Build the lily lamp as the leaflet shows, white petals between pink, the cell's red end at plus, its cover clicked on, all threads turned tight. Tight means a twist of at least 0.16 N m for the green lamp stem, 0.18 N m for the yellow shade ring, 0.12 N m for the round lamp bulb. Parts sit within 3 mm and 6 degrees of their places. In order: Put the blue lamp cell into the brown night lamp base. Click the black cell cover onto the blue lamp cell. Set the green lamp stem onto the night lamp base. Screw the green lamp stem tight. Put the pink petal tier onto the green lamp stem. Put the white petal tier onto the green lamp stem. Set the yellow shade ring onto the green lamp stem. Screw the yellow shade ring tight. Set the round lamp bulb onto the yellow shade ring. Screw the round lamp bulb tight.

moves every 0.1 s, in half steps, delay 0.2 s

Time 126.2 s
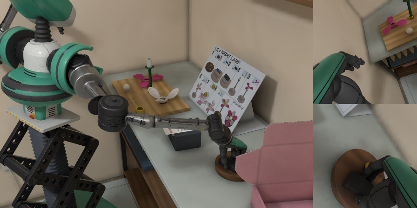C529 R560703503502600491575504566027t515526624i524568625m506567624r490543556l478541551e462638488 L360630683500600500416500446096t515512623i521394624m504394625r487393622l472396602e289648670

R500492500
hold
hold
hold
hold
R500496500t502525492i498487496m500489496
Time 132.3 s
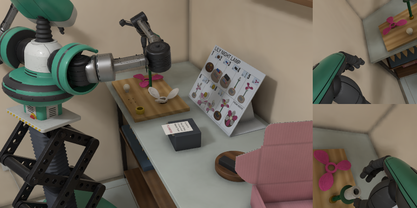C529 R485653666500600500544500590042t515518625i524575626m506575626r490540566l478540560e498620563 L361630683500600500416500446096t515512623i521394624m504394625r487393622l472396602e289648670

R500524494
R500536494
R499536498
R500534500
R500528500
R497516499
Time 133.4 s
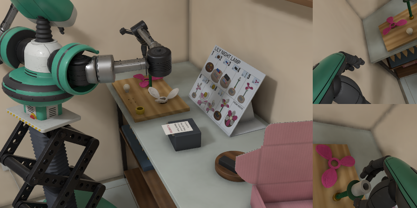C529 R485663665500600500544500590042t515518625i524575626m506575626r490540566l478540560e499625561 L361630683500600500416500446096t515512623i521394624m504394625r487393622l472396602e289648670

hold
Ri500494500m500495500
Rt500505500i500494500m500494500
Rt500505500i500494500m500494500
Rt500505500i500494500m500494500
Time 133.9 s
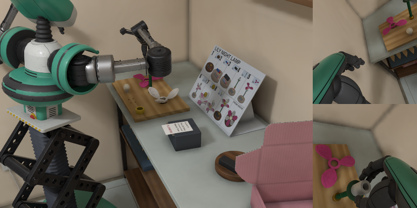C529 R485663665500600500544500590031t515524625i524569626m506570626r490540566l478540560e499625561 L361630683500600500416500446096t515512623i521394624m504394625r487393622l472396602e289648670

Rt500505500i500494500m500494500
Rt500502499i499498499m500499499
Rt501509497i499496498m500497498r500500499l501500499
Rt501516495i499494498m500495497r500500497l501500497
Rt502519494i499491497m500492497
Rt501517495r500500497
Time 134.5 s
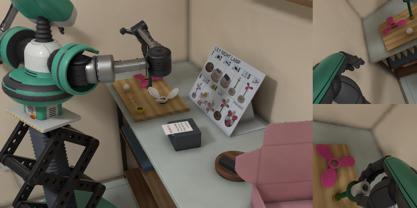C529 R485663665500600500544500590022t515527625i524564625m506564625r490540566l479540560e499625561 L361630683500600500416500446096t515512623i521394624m504394625r487393622l472396602e289648670

R499492498r500500497l500500498
R499480498l500500498
R502462499500496500500t502517495i498492498r500500497l500500498
R504450499498490501500r500500497l500501498
R510444492498478501500
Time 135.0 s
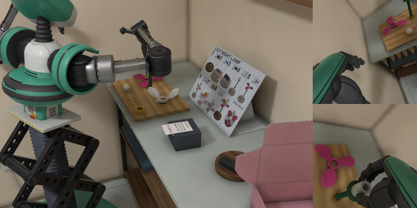C529 R485662665500600500544500590020t515529624i524563625m507564625r490540561l479540556e499624561 L361630683500600500416500446096t515512623i521394624m504394625r487393622l472396602e289648670

R519450487499460503500r500501497l500501498e502484476
R525456482501444502500
R529458481501438502500
R530458478500436500500m499491496r500501499l500501498
R530458478500436500500
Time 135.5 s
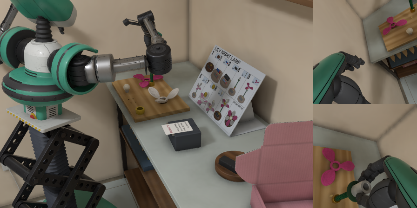C529 R489650663500600500519500598020t515529624i524563625m507564625r490541557l478541553e499621558 L361630683500600500416500446096t515512623i521394624m504394625r487393622l472396602e289648670

R527460482500438500500
R524466483499444503500m500492497r499502499
R519472487498454501500
R514480491500468500500
R507488495500482500500
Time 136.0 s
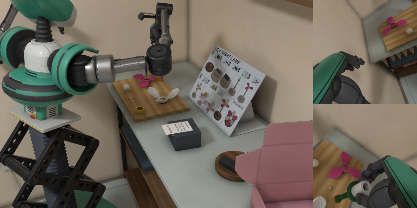C529 R496639657499600500463500593020t515529624i524563625m506564625r490542556l478542551e499621560 L361630683500600500416500446096t515512623i521394624m504394625r487393622l472396602e289648670

R503494497
hold
hold
R500500500
hold
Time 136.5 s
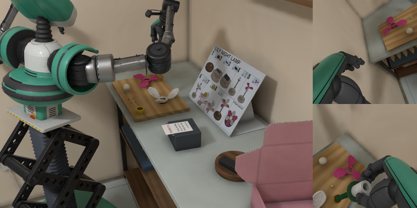C529 R498637656500600500453500588020t515529624i524563625m506564625r490543556l478542551e498621561 L361630683500600500416500446096t515512623i521394624m504394625r487393622l472396602e289648670

hold
B500498498
B500490491
B501480480
B501468468
B501459457
B500449448
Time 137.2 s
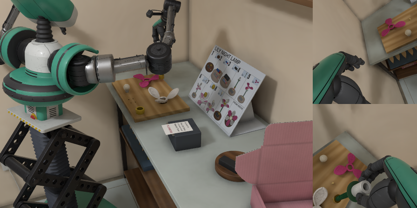C529 R503637649500600499456501590020t515529624i524563625m506564625r490543556l478542551e503621551 L368630681500600499414500449096t515512623i521394624m504394625r487393622l472396602e299648669

B499443441
Rt503516496 B499438437
B499436434
B499434433
B499435434
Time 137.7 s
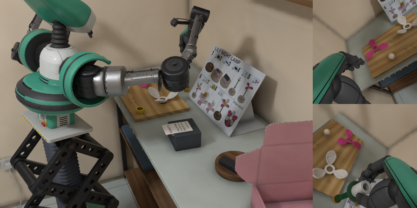C529 R532637610500600499472500596020t515529624i524563625m506564625r490543556l478542551e513621517 L404630664500600500406500465096t515512623i521394624m504394625r487393622l472396602e331648665

B499439437
B500445443
B500453451
B501462461
B500472471
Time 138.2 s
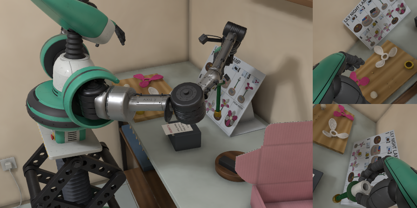C529 R558638552499600500494500600020t515529624i524563626m506564625r490543556l478542551e519621466 L445630633499600500401499486096t515512623i521394624m504394625r487393622l472396602e373648652

B501483482
hold
hold
hold
hold
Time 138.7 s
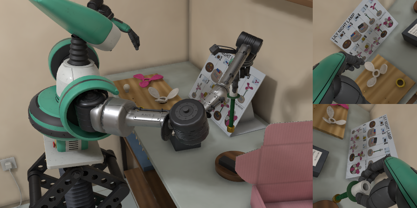C529 R564637527499600500503500600020t516529624i524563626m506564625r490543556l478542551e518621446 L459630618499600500400499495096t515512623i521394624m504394625r487393622l472396602e390648643

hold
R503502490500492500500
R504506488500482500500
R508512482500468500500
R512516474500456500500
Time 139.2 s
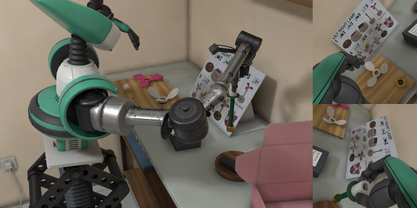C529 R564637528500600500502500600020t516529624i524563626m506564625r490543556l478542551e518621446 L459630619500600500400500495096t515512623i521394624m504394625r487393622l472396602e390648643

R517520464500444500500
R517524460501438502500
R519524459501436502500
R518522462500436500500
R517520464500440500500
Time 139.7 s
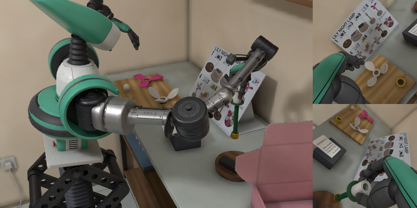C529 R567642521500600500463500593020t516529624i524563626m506564625r490543556l478542551e520623452 L459630619500600500400500495096t515512623i521394624m504394625r487393622l472396602e389648644

R514516467498448501500
R511512477498462501500t501516495i499491497e504480539
R507508485497476499500e502478523
R503502490497488499500e499484509
hold
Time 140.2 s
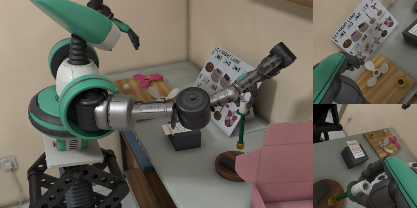C529 R571647513499600501425499566020t516529624i524563626m506564625r490543556l478542551e522622464 L459630620500600500400500495096t515512623i521394624m504394625r487393622l472396602e389648644

hold
hold
R501508504
R503518508
R503528509
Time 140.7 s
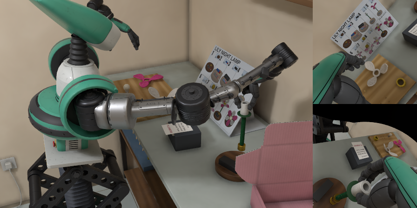C529 R571648512500600500422500562020t515529624i524563625m507564625r490543556l478542551e522620465 L458630620500600500400500495096t515512623i521394624m504394625r487393622l472396602e389648644

R503530509
R502526506
R501520502
R500510500502500499500
hold
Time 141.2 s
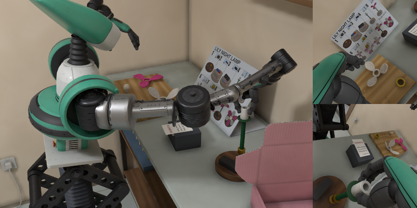C529 R572654514500600500422500562020t515529624i524563625m507564625r490543556l478542551e523623466 L459630620500600500400500495096t515512623i521394624m504394625r487393622l472396602e389648644

hold
R498506501
R497514499
R502518495
R507516489
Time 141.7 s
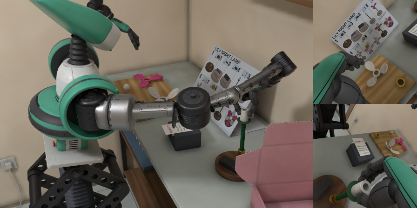C529 R572656514500600500422500562020t515529624i524563625m507564625r490543556l478542551e523623465 L458630620500600500400500495096t515512623i521394624m504394625r487393622l472396602e389648644

hold
hold
hold
hold
hold
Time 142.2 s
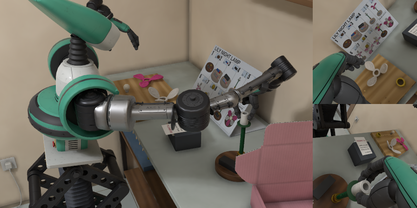C529 R572658513500600501421500562019t515530624i525563625m507564625r490543556l478542551e522625465 L458630619500600500400500495096t515512623i521394624m504394625r487393622l472396602e389648644

R504504501500520500500
R504506501500544500500
R504506501499574498500e483514411
R504506501499594498500
R504508501499610498500
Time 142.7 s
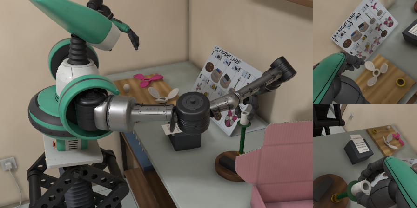C529 R573658513500600501430499572019t515530624i525563625m507564625r490543556l478542551e522626460 L458630620500600500400500495096t515512623i521394624m504394625r487393622l472396602e389648644

R504508501500618500500
R507508502500620500500e451496407
R507508502501620497500e456486425
R506508500501618497500
R506508500501616497500
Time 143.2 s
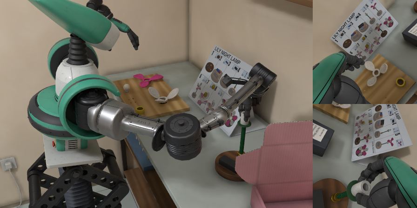C529 R573658513500600499513501599019t515529624i525562625m507564625r490543556l478542551e513628436 L458630619500600500400500495096t515512623i521394624m504394625r487393622l472396602e389648643

R508508499499616498500
R509508497499620498500t503517495i498493498
R508506497499620498500e524482538
R507506495499622498500
R506506494499622498500
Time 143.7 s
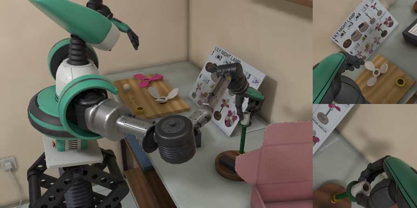C529 R573658513499600500590501543020t515528624i524561625m507563624r490543556l478542551e509624430 L458630620500600500400500495096t515512623i521394624m504394625r487393622l472396602e389648644

R504506492497620499500
R502504493497620499500e539486596
R502506493496620501500t500518495m499494498e530460602
R500504494496616501500e516438598
R497504492496608501500e507434595
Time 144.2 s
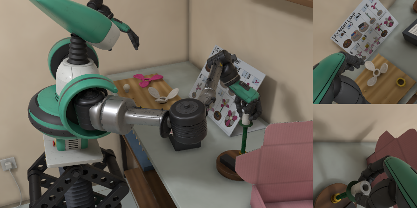C529 R574659513500600502584501445020t517528624i524562625m507563625r490543556l478542551e519621448 L458630620500600500400500495096t515512623i521394624m504394625r487393622l472396602e389648644

R497502491497590499500e497442575
R497502491498568501500e496458559
R497502492498540501500e498476535
hold
hold
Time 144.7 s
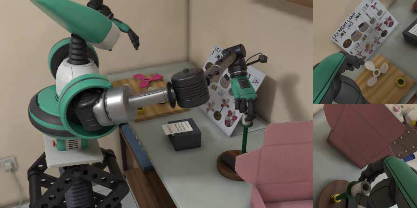C529 R574659512501600501516500401019t516528624i524562625m506563625r490543556l478542551e520607469 L458630620500600500400500495096t515512623i521394624m504394625r487393622l472396602e389648643

hold
hold
Rt500510498i499496499m500497499
Rt500501500i500499500m500499500
Rt500499500i500501500m500501500
Rt500499500i500502500m500502500
